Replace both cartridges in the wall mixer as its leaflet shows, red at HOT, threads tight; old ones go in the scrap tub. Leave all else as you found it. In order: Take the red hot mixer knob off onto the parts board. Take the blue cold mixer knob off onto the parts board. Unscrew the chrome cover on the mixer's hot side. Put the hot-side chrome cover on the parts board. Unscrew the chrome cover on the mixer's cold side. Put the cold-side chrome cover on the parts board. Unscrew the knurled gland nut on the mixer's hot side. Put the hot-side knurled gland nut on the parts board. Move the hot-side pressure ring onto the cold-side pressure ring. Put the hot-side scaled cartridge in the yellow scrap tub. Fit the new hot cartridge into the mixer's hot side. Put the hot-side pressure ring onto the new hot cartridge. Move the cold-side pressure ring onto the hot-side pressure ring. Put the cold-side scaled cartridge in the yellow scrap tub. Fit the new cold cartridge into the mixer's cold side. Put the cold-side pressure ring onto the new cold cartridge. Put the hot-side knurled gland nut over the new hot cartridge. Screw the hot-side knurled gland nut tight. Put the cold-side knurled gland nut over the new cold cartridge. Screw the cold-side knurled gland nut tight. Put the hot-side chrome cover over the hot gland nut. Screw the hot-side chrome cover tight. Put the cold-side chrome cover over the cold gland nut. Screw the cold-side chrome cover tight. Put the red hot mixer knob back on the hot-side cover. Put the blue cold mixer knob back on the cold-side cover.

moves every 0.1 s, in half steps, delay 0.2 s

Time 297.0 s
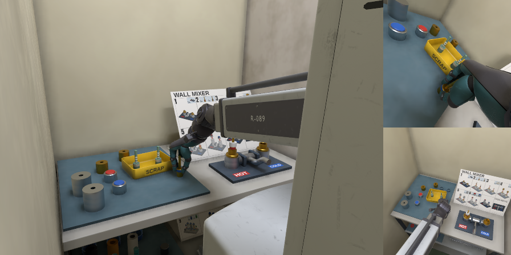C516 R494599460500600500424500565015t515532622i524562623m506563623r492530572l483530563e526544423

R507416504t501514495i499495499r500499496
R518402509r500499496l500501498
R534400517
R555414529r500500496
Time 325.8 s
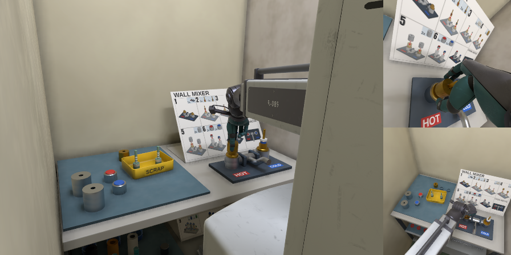C516 R541585481501600499498501600052t515514622i524581623m506581623r491531578l481532570e548531430

R502500501501400503500
R501498503501398503500t500501500m500498500
R501498503501398503500t500505500i500497500m500495500
R502498504499400502500m500495500
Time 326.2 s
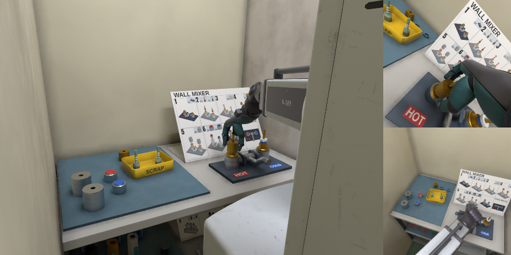C516 R542585481501600500439501579052t515514622i524581623m506581623r491531578l481532570e559532435

R503500502499410502500m500495500
R501500503498420503500i500497500m500495500
R501500503496442502500i500496500m500495500
R501500503497464501500t500501500i500495500m500495500
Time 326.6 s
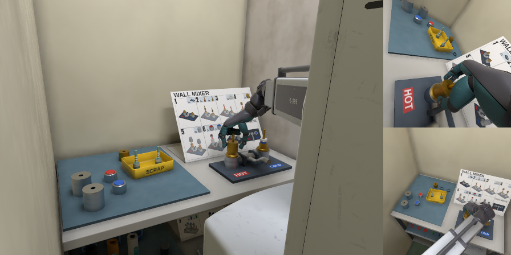C516 R542585481500600501401500516043t515518622i524578623m506575623r491531578l481532570e568532455

Rt500502500i500493500m500499500
R500500500499500502500t500504500i500493500
R502500501500514500500t500505500i500493500
R502500501500526500500t500505500i500494500
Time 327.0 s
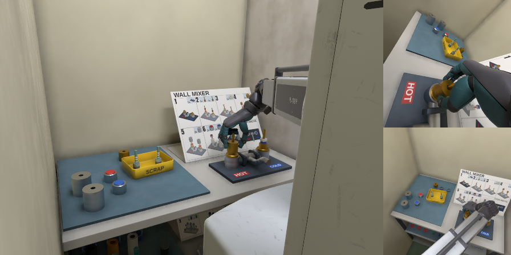C516 R542584481500600500400500501037t515520622i524571623m506573623r491531578l481532570e568532460

R500500500500546500500t500505499i499495499m500495499r500500499l501500500
R499500502500566500500t501511497i498492498m500491497r500499496l502500497
R499500502500584500500t502516495i498489497m500489496l502499496
R499500502500596500500i498490498m500490497r500499496
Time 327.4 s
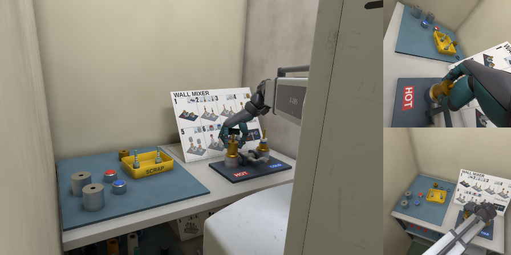C516 R542584481500600500403500525034t515522622i525570624m506573623r491531578l482532570e568532455

R501500503500600500500r500499496l502499496
R501500503500600500500t502514496r500499496l501500496
R499500502501600498500i498489498r500499496l501500496
R499500502501602498500r500499496l501500496
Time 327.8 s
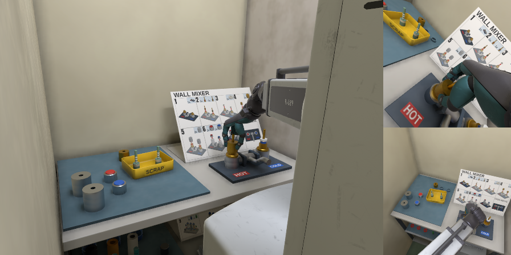C516 R541585481499600499449501586032t516524622i524570623m507572623r491530573l483531564e559532435

R500500500501600498500m499489497r500499496l501500496
R502500501501600498500
R502500501499600497500r500499496l500500497
R502500501499602497500
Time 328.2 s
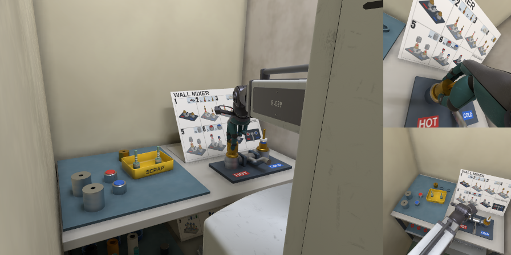C516 R541585482499600500519501598032t516524621i524570623m506572623r492529569l483531559e544532430

R502500501499602497500t500513497m500490497r500500496
R502500501498602499500
R502500501498602499500
R502500501497602498500t499514496r500500497
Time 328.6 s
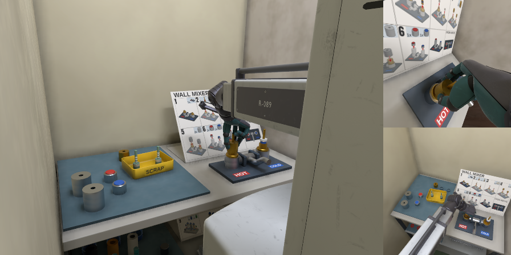C516 R542585482499600501574500568032t517523622i524570623m506572623r492528566l483531557e532532435

R501500498497600498500
R501500498497598498500
R501500498497590501500
R500500500497578501500t499511497i499493498m500493498
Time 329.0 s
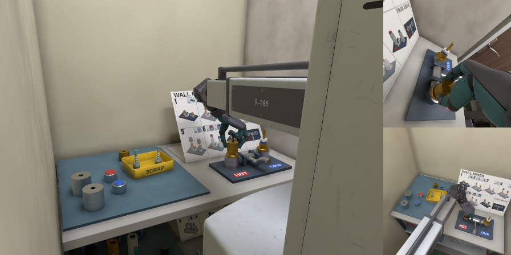C516 R542585482500600501600500492032t516523622i524569623m507571623r492528564l483531556e521532456

R500500500497558501500t500504499i500498499m500498499r500500499
R500500500497536501500t501500500i500501500m500501500r500500501
R498500499500518500500t501499500r500500501
R498500499500506500500i500501500m500501500r499500500
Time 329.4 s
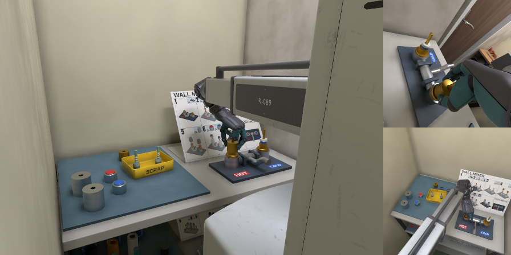C516 R542585482500600500588500452033t516522622i525569623m507572623r492528564l483531556e522532467

Rt500499500i500501500m500501500r500500499
Rt500497500i500503500m500503500
Rt499493500i499509500m500506500r500500503l500500502
Rt499492500i499510500m500508500r500501506l500500505
R501500503500498500500t499495500i499507500m500505500l500501510
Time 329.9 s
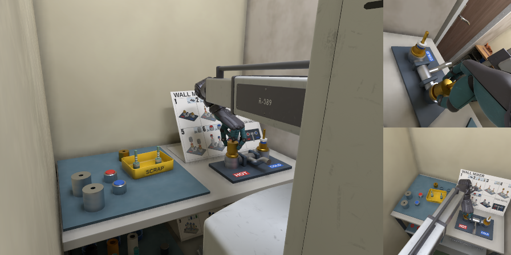C516 R542585482500600500585500448039t517520622i525573623m507575623r492528565l483531557e522532469

R502500504500494500500l500501507
R502500501500488500500t499500500r499502505
R500500500500478500500r499502505l500501502
R499500502500460500500l500501502
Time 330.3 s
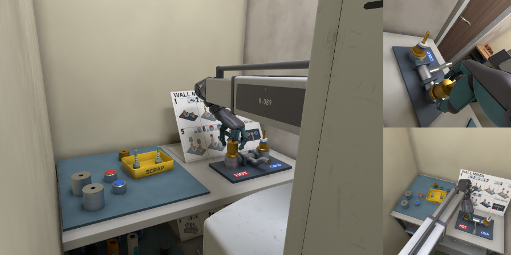C516 R542585482500600500586500450052t516514622i524581623m507581623r492529572l483531564e522532469

R499500502500440500500r500501503l500501502
R500500500500420500500l500501505
R500500500502408501500
R500500500502400501500r500500501l500500503
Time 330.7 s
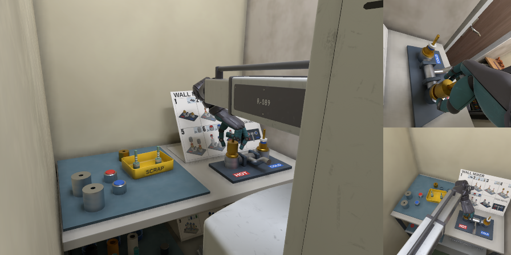C516 R542585482500600499598500482052t515514622i524581623m507581623r491531577l482532567e521532458

R498500499503400499500
R498500499503400499500
R498500499502400501500
R500500500502400501500
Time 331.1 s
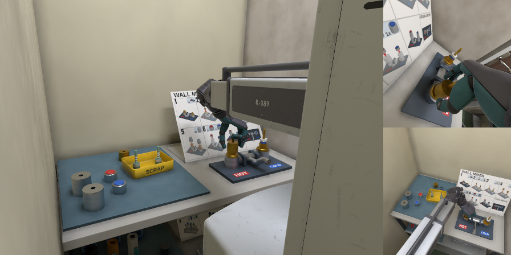C516 R542585482500600499590501543052t515514622i524581623m507581623r491532579l482532570e526532444

R500500500502400501500
R501498498502398501500
R503498499503400502500
R504498500503400502500
